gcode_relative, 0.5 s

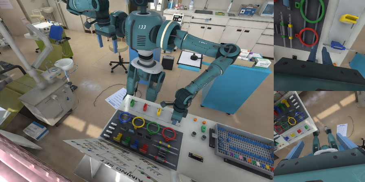R 352 -4 1228, 0 0 -100, 0 -100 0, 110. L 328 464 907, 0 0 -100, -97 -26 0, 19. Base. Camera 780 549 1533, -57 -46 -69, -63 78 0

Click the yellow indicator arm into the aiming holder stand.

T2 G91 G1 X91.8 Y36.4 Z-24.0 A-0.2 B0.0 C0.0 S18.8
